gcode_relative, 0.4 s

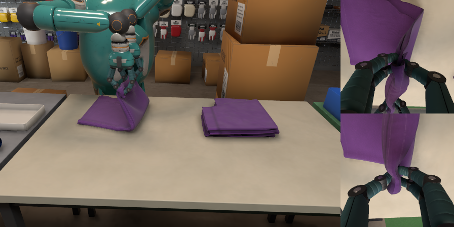R 469 -216 162, 0 1 -100, 58 81 1, 6, tips 0 -16 144, 12 8 146, -12 6 146. L 364 -134 160, 9 -5 -99, 58 81 1, 2, tips 0 13 143, 12 -5 145, -12 -6 146. Base. Camera 1313 -601 533, -72 52 -46, 57 82 3

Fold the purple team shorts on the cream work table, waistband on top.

T1 G91 G1 X-15.5 Y-19.8 Z-16.7 A0.0 B0.0 C0.0 S0.5
T2 G91 G1 X-15.2 Y-21.0 Z-17.1 A0.0 B0.0 C0.0 S0.0
